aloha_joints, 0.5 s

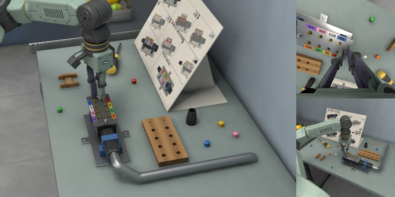R joints -61 108 70 107 67 103 107, 659 29 87, 0 1 -100, -37 93 1, 12. Torso joints 582. Camera 521 -1103 905, 19 78 -60, 97 -24 0
[-1.067, 1.878, 1.225, 1.870, 1.167, 1.798, 1.864, 0.10, 0.582]

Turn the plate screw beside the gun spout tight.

[-1.129, 1.995, 1.294, 1.889, 1.085, 1.682, 0.808, 0.00, 0.582]
